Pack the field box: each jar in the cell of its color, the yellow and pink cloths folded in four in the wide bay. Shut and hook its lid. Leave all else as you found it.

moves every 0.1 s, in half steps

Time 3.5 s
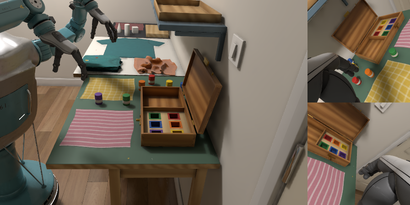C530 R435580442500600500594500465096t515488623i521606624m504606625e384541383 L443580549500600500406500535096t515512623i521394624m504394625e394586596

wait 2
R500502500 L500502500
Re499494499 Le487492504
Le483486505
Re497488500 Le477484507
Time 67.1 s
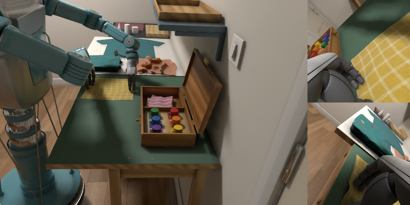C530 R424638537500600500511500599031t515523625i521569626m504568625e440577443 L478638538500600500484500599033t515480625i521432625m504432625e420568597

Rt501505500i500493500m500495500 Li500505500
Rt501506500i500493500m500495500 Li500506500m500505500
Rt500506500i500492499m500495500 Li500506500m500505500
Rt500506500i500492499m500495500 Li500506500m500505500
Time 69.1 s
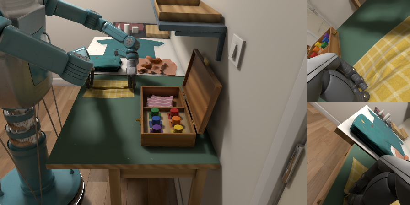C530 R425638537500600500511500599000t514534624i521546624m505546624e440577443 L478638538500600500484500599000t517465623i521450623m503454624e420569597

R500480500 L500480500t502477491i498515494
R499472499t504529488 L500472500t502476490i499516493
R499470499i497483491 L500470500
R500476500 L500476500t502474490i500516493
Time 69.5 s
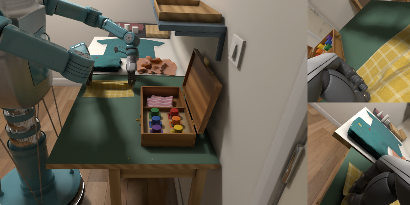C530 R425632536500600500511500599000t515534624i521546624m507546624e442574443 L478632538500600500484500599000t517466623i521451624m504457624e420565599

L500488500
R500498500
Lt502473489i499517492
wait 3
L501502499t502472488i499518491
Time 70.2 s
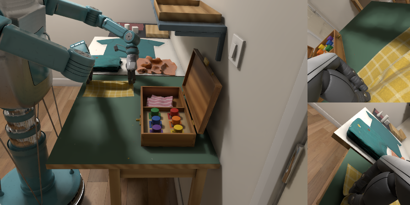C530 R425631536500600500511500599000t514534624i521546624m507546624e442574443 L478632538500600500484500599000t517466624i520451625m504457624e420565599

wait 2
L500500500
hold
R500498500 L500498500
R501488504501500501500 L501488504
R501470510501500504500e500496506 L501470510
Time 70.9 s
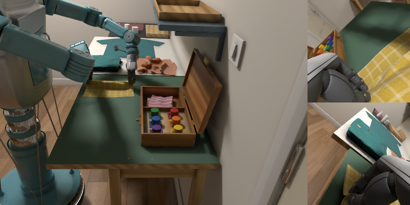C530 R425631537499600500511500599000t514534624i521546624m507546624e442573443 L478631538500600500484500599000t517466624i521451625m504457624e420564599

R500444518499500511500e497502511 L499444517
R501422526499500514500e500490518 L497420524
R504410529499500517500 L497410530
R506410527501500516500 L498412528
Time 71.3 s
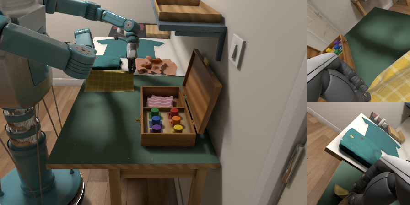C530 R425616541490600500511501599000t514534624i521546624m507546624e443570446 L478616542501600500484500599000t517466624i521451625m504457624e418557604

R502434511502500511500 L499436511503500500500
R502466487504502507500e504502483 L501464489506500500500
R501504456508502500500e500530446 L501502456510500502500
R502532431514502495500e495542410 L501532432513500502500e540500461
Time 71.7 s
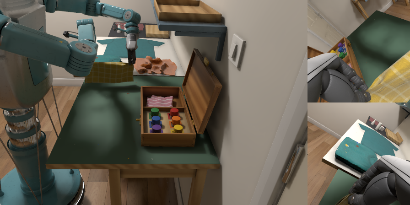C530 R425607540485599503512499599000t514534624i521546624m507546624e444570443 L478608541500600504484497599000t517466624i521451625m504457624e419554604

R502550412517502492500 L502548412517500501500
R501556402519502491500 L502554404518500500500
R500558401518500490500 L501558400518500500500
R500556401518500490500 L501556400518500500500
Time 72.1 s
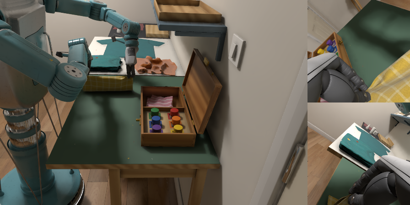C530 R426618520492598517512484598000t514534624i521546624m507546624e439580417 L478619522499599516484484597000t517466624i521452625m504457624e431556590

R499556409516502491500 L502556409517500501500
R499558421515502492500 L502558421516500499500e535516413
R499558433513500494500 L501558432513500499500e524516419
R502554445512500495500t504528489 L502552445511500498500t501473489i498517492m501505497
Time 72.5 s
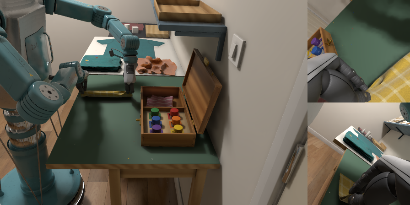C530 R426630504498596528512473595000t514534624i521546624m507546624e427584395 L479631505499596528484472595000t517466624i521452625m504458623e438560571

R502544460507500496500t502517494i499494497m497501499 L501542459507500499500t500484494i500506497m500495500
R500532473t501496500i500516502m497518502 L500530473t498504500i500485502m499474505
R499516484t501480501i500528502m498531502 L501516483t497519501i500472501m499467503
R501504489t501477501i500532501m499526501 L501504489t498524501i500471500m500472501
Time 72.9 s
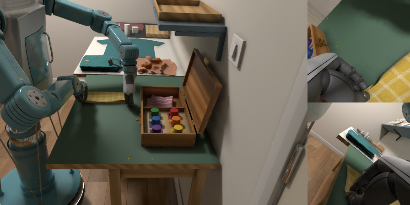C530 R426637497499595531511469594013t515531624i521558626m505561626e422584389 L479637498499595531484469594013t516469624i521441626m504439627e439563562

R501498486i500522499m499514499 L499498487t499518500m501485499
R503500479t500484500i500510499m499508499 L500500482i499483500m501487499
R501500475t499487500 L500498476t500501500i499486500m500489499
R501496475t499488499m500503500 L500496476i499486500m500490499
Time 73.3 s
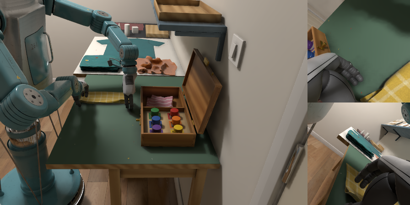C530 R426636494499595531511469594047t516516624i521579625m504579625e421581386 L479636495499595531484469594049t515486624i521424625m505420625e440563559

R502488482t499490499 L500486482
R503476489 L500474492i501492500m500502500
R512458495500502500500t500502500 L493456504i501501501m500505501
R520448495499506501500t500506501 L484448515500496500500i501506501
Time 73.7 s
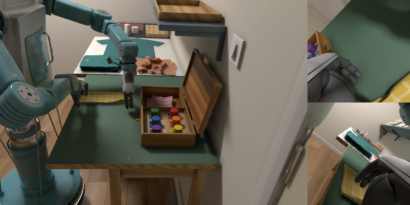C530 R427631491500595531512469594057t515507623i521579625m504579625e421577383 L478631492499595531484469594055t515486625i521413625m504418625e440561559

R523460498494516503500t500507501 L483460520496486498500i500507501
R520480501491526505500 L482480524492474497500i500505500e493484555
R521492503488532505500 L477492534489468494500
R527494503488534505500 L471494542489466494500
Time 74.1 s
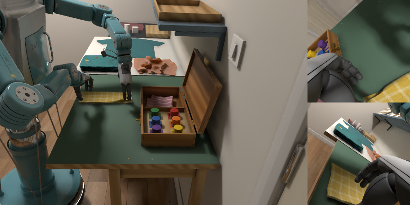C530 R432625490501597525528476593050t515514624i521579625m504579625e421579384 L474625498498597526468475591051t515486625i521420625m504420625e439557571

R532494503490536504500 L465498548488464495500
R535496503490536504500e507520526 L465498548489464497500
R535498503488534505500 L465498548489466497500
R537496502488534505500 L465498548490466495500
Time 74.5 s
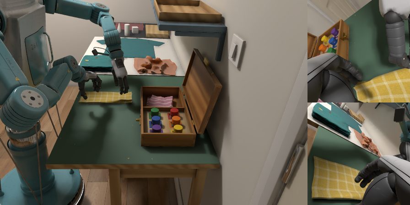C530 R439624491503599517552484584050t515514624i521579625m504579625e422583389 L467624507496599517445484582050t515486625i521420625m504420625e432559586

R535496503488534505500 L463498549489466494500
R535496503488534505500 L463498546488466495500
R534498505488534505500 L465498548489466497500
R537498505489532502500 L465498548490466495500
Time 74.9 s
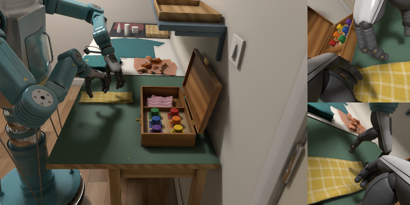C530 R446624491502600508572493569050t515514624i521579625m504579625e425587397 L459624517497600507426493567050t515486625i521420625m504420625e422562599

R534498505489530502500 L466498543490468495500e451506544
R530498503490528504500 L471498539490472495500e455502537
R521498503493520504500 L477498528495480497500
R514500501496512501500 L486500518496486498500
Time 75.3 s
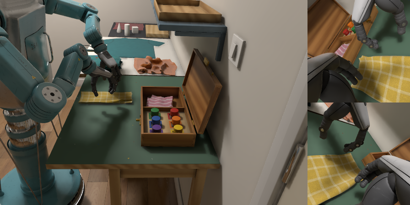C530 R452623491500600501584500554050t515514624i521579625m504579625e428588405 L453623525500600501414500551050t515486625i521420625m504420625e412563607

L494500508
R501500499500502500500
hold
hold
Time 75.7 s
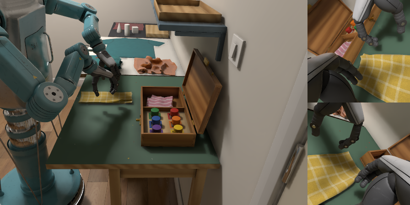C530 R453623491500600500585500552050t515514624i521579625m504579625e428588406 L452623526500600500412500548050t515486625i521420625m504420625e411563608

R498506507 L497506494500496500500
R498514515500502500500 L496514487500492500500
R497528527 L494528478500486500500
R495540534500504500500 L492538473500480500500
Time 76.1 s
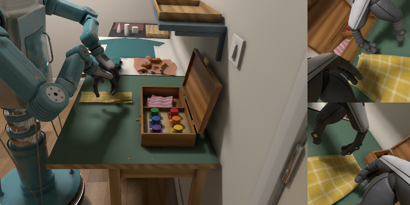C530 R453628495500600500586500551050t515514624i521579625m504579625e428590409 L451628523500600500409500541050t515486625i521420625m504420625e412567605

R496546528 L490544474500482500500
R496546520e492514515 L494544481500490500500
R498538510 L498538491500496500500
R500526503 L500530497
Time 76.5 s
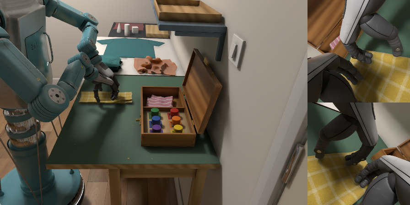C530 R452636499500600500587500550050t515514624i521579625m504579625e426594413 L450636520500600500406500534050t515486625i521420625m504420625e413575600

R500520500 L500522500
R500516500 L499518499
R500510500
hold
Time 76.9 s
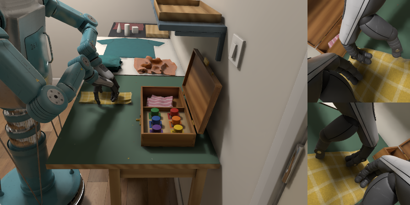C530 R452638499501600500587499550050t515514624i521579625m504579625e425594413 L450638519500600500406500535051t514486625i521420625m504420625e413576599

Lt502499500
Rt500502500i500498500m500498501 Lt502498500i500503500m500503500
Rt500504500i500495500m500496500 Lt501496500i500505500m500505500
Lt501495500
Rt500505500i500495500m500495500 Li500505500m500505500
Ri500495500m500496500 Li500505500m500505500
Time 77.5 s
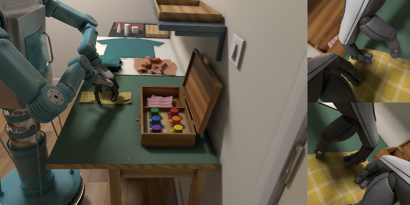C530 R452638499501600501587499550044t515517624i521576625m504576625e425594413 L450638519500600499406500535046t513486624i521424625m504424625e413576599

Rt500504500m500496500 Li500505500m500505500
Rt500504500i500495500m500496500 Lt502495500i500505500m500505500
Rt500504500i500495500m500496500 Lt502499500i500505500m500505500
Rt500505500i500495500m500496500 Li500506500m500505500
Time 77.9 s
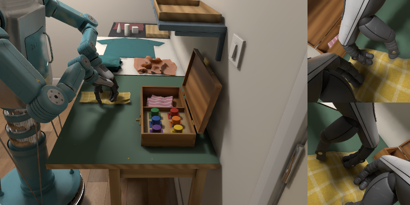C530 R452638499501600501587499550037t515521624i521573626m504572625e425594413 L450638519500600499406500535042t514485625i521428626m504429625e413576599

Rt500505500i500494500m500495500 Li500506500m500505500
Rt500505500i500494500m500495500 Li500507500m500505500
Rt500505500i500493500m500495500 L498510504501498501500i499508499m500505500
Rt500505500i500493500m500495500 Li499503499m500505500
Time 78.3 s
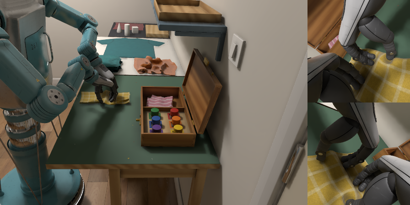C530 R452638500501600501586499550028t515526625i522570626m504568626e425594413 L451638519501600499406501535038t514486624i522431626m504434625e413576599

Rt500505500i499497499m500494500 L496510504m500505500
Rt500505500m500494500 Lm500506500
Rt500504500m500494499 Lt501493499i500504499m500502499
Rt500505500m500499500 Lt502482497i500511497m500505497
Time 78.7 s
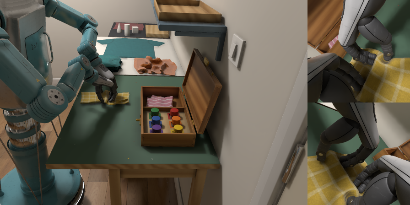C530 R452638500501600501586499550019t515532625i521567625m504565626e425594413 L451638519501600499406501534034t514485624i521434625m505437626e413577599

Rt500505500 Lt503472494i499517495m500509496
Rt500505500 Lt503471492i499517494m500510496
Rt500505500 Lt502479494i499513496m500508498
Rt500505500 Lt501487496i500510497m500507499
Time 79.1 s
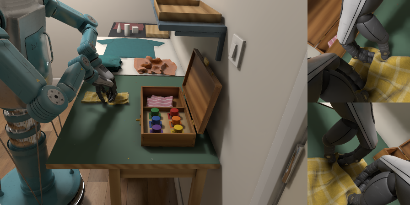C530 R452638500501600501586499550014t515536625i521567625m504565625e425594413 L450639519500600500406500534002t516463620i520447622m505444622e413577599

Rt500505500m500499500 Lt501487496m500507499
Rt500506500 Lt501485495i500512496m500508498
Rt500507499 Lt501483494i499514495m500509497
Rt500507499 Li499515494m500510497
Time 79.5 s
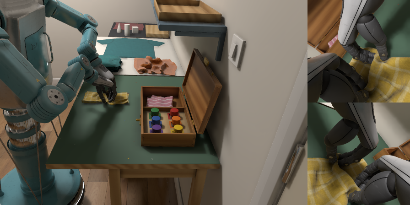C530 R452638499500600501586499550010t515540625i521567625m504565626e425594413 L450638519500600499406501534000t517463621i521448623m504447624e413577599

Rt500507499 L498506504t501481493i499516494m501510497
Lt501480492i499516493m501510496
Rt501508496i500494499m500496499 Lt501479492i497516493m501510496
Rt502520491i500485496m500491497 Lt502478491i500517492m500511495
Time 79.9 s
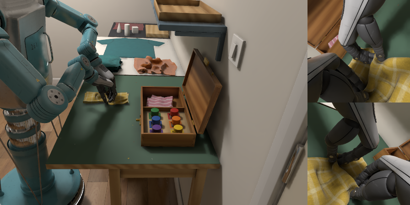C530 R452638500501600501586499550003t515547624i521566625m504565625e425594413 L451638519501600499406501534000t515464622i517449624m505449624e413577599

Rt503527486i499481494m500488496 Lm500511496
Rt503525488i499482494 Lt503477491i501518492
Li500518492
Lt503476490m502510495
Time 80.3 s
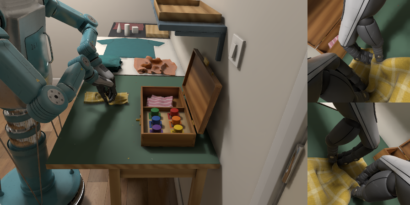C530 R452638500501600501586499550000t515549624i520564625m504564625e425594413 L451638519501600499406501534000t516464623i520450625m503451625e413577599

R500502494 L497504505t503475490i499519492m502511495
R500494494 L497498505
R500480494 L497484503e507486505
R500466497 L497468503t501473489i497519491m497511494
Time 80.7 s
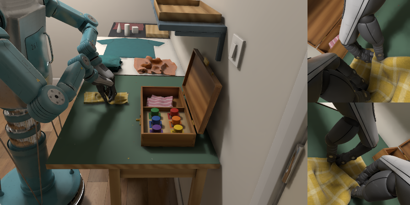C530 R452636499500600500586500550000t515549624i521564625m504563625e426594413 L450636519500600499406500534000t517465624i522451625m508452626e413576599

R501460499 L500460503m497511494
R501460499 L500462503
R501474499 L500476503
Lt502472488i498520490
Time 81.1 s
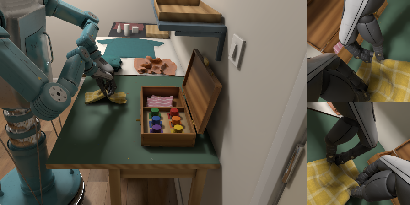C530 R452629499500600500586500550000t515549624i521564625m504563625e428592414 L450629519500600499406500534000t516465624i521451625m507453626e415572600

hold
hold
R507488496 L506490500
R514472495500502500500 L514474498501502499500
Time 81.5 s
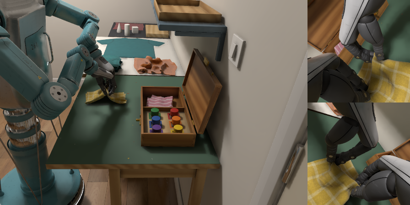C530 R452628499500600500587500550000t515549624i521564625m504563625e428592414 L451628519500600499406500534000t517465624i521451625m507453626e415572600

R526448490500504500500e526472499 L527450494
R538428485 L539430489500504500500
R555422478500504497500 L555422483501504499500e541454482
R570428470499504493500 L569430475502504493500e545456473
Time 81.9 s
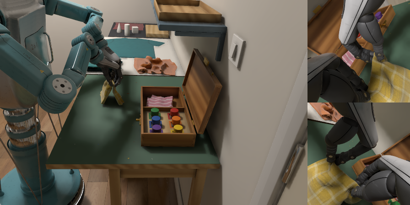C530 R462613496501600501588499548000t515549624i521564625m504563625e434585413 L460613516502600500407502536000t517465624i521451625m507453626e421565598

R584454462501504483500 L583454466502504485500
R593482457501502475500 L591482461503502476500
R600504459502502472500 L598504463502500472500
R604514466502500472500 L602516470502500472500
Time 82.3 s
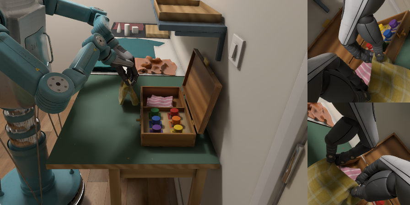C530 R479610489515599501587486547000t515549624i521564625m504563625e435581406 L477610509515599501408514537000t517465624i521451625m507453626e429564589

R606522480500500473500e498496489 L604524484502500472500e515516463
R605526492500500473500e503498506 L604528496502500472500e512514468
R603530499502500472500e503506519 L602530503500500473500
R599534503503500473500e503512527 L599536505501500475500
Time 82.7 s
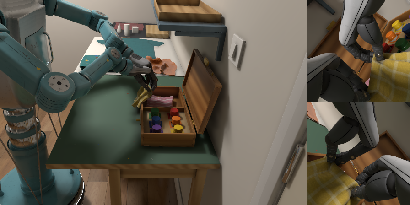C530 R504616487536593502582468547000t515549624i521564625m504563626e435581407 L502616507536593501413533537000t517465624i521451625m507453626e431567582

R591540502501500483500 L590542508501500483500
R581544503 L579548507
R566546502 L568546507
R554544500 L556546506t502473489i497519491
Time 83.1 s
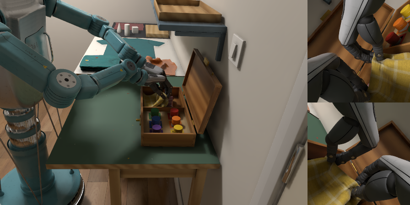C530 R519625488540592502581464547000t515549624i521564625m504563626e437582415 L518625508540592502415537537000t516465624i521451625m507453626e433571573

R540536499t502514493i500487496m500493497 L539538505501500499500t501481493i499510495m498504496
R528526502t501493500i500497499m500500499 L527528503t499497499i500494500m498490500
R518514500t501483501i500503500m500504500 L518514505t499508500i500486500m498483500
R513502499t500477500i500505500m500506500 L514504504t498511500i500481500m499480500
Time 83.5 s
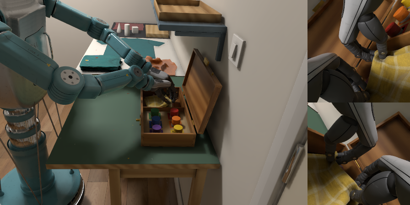C530 R525630487540592502581464547010t516540624i521564625m504565625e438582421 L524630509540591502415537538009t516467624i522444625m504441625e434573566

R514496501501500499500t499479500i500506501 L514496501t499512501i499481500
R518492502t499489500 L517492501t500506501i499490500
R518490502i500501500 L518488500t500501500i499497500m500498500
R517486501 L518486500i500501500
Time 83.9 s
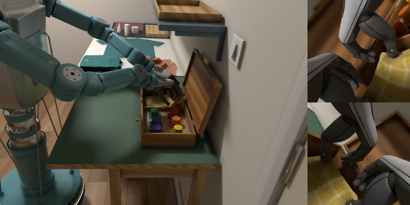C530 R528628488541591502580463547029t515525624i521569625m504569625e439580423 L527628508541591502415537538029t515475624i521431625m504431625e435572564

R507480496t500501500 L510488499t500499500
R498470491t500497500i500503500m500503500 L503488500
R483456481t500495500i500506500m500506500e502484458 L496480501
R469446471499498501500m500505500e501478438 L493470501
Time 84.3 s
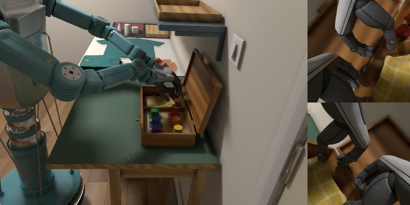C530 R527620485541591502580463547035t515522624i521572625m504573625e440578419 L528624509541591502415537538028t515475624i521431625m504431625e436570565

R461460468495486507500 L486460505e503476530
R456484469492474512500t500498500 L480456510e501474537
R448498466491468516500 L472460514496494501500e495484542
R438500461489466518500 L462468518493488501500e488496543
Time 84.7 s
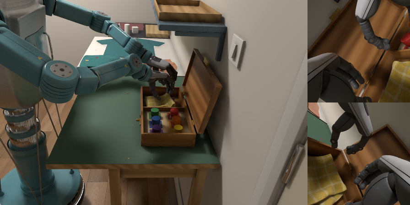C530 R516617478532595504573473563040t515519624i521574625m504574625e440571405 L522616511540592502414537535028t515475624i521431625m504431625e436566572

R433502458489466518500 L453474523493484501500
R431500459491466516500 L448476525491482502500
R431502459491466516500 L445480528491484502500
R434502460489466518500 L445480528491484502500
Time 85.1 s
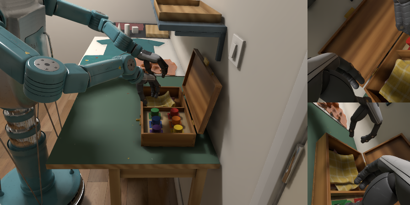C530 R501617469521598503558486580040t515519624i521574625m504574625e437563392 L511611516539592501410538522028t515475624i521431625m504431625e431567582

R434502460490466519500 L446480527491484502500
R433502461490466519500 L446480527493484501500e480498534
R433502461489466518500 L448480525493484501500
R434502460491468516500 L452482524494486503500
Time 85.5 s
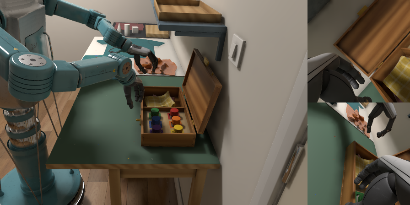C530 R487617461508600498538498593040t515519624i521574625m504574625e433558384 L500606522539592500408538509028t515475624i521431625m504431625e427567589

R438502461491470516500 L461486519494488503500
R444500467492472515500 L469488514496490501500
R460500477494478511500 L480492510
R474500486495486507500 L490496507499496501500
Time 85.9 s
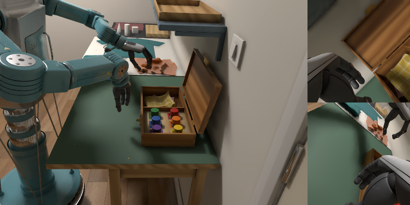C530 R476617454500600494520506598040t515519624i521574625m504574625e429556379 L494604525538592500408538502028t515475624i521431625m504431625e424568593

R488502492
R497500497499498501500 L499500501
hold
hold
hold
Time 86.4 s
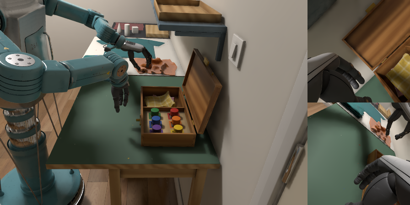C530 R475617454499600493519507598040t515519624i521574625m504574625e429556379 L494604525538593499407538501028t515475624i521431625m504431625e424568593

hold
hold
R501502499
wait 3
B501498495
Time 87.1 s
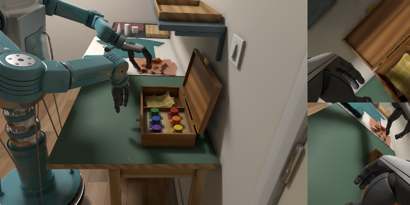C530 R475618453499600493519507598040t515519624i521574625m504574625e429556379 L494604525538593499407538501028t515475624i521431625m504431625e424568593

B504495481
B508491463
B510489452
B510488451
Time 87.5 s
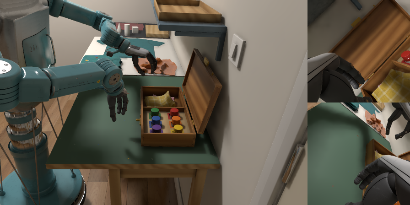C530 R474618436498600493530507595040t515519624i521574625m504574625e421556369 L501604504537593495408537512028t515475624i521431625m504431625e436568583

B508490460
B504495477
hold
hold
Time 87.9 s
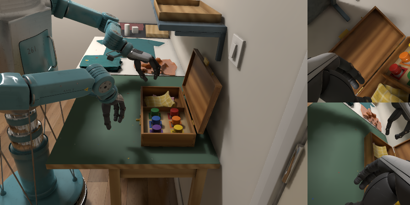C530 R472618427498600494536507593040t515519624i521574625m504574625e413556361 L503604494537593493409537517028t515475624i521431625m504431625e446568573

hold
hold
hold
hold
